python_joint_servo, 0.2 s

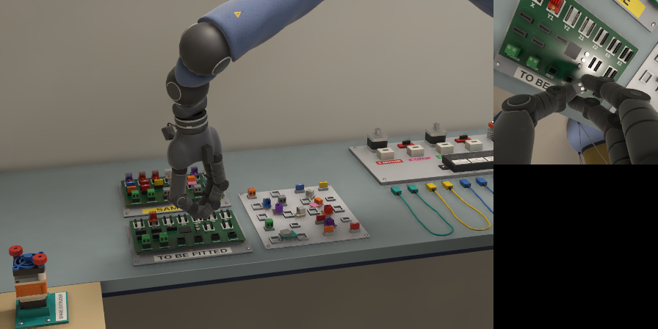R joints 123 -1 -131 85 -60 34 -81, 833 62 79, 3 -14 -99, -32 -94 12, 0, tips 0 -10 175, 15 15 179, -15 -1 173. Torso joints 526. Base. Camera 5 1235 774, 48 -78 -39, -85 -52 -1
arm.servo_j([2.146, -0.013, -2.293, 1.476, -1.051, 0.589, -1.412])
arm.gripper.move(0.000)
arm.move_thumb(0.000, -0.010, 0.175)
arm.move_index(0.015, 0.015, 0.179)
arm.move_middle(-0.015, -0.001, 0.173)
torso.move(0.526)
base.move(0.000, 0.000, 0.000)

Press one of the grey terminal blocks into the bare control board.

arm.servo_j([2.106, -0.016, -2.241, 1.447, -1.090, 0.511, -1.749])
arm.move_thumb(0.000, 0.016, 0.160)
arm.move_index(0.015, -0.018, 0.162)
arm.move_middle(-0.015, -0.015, 0.166)
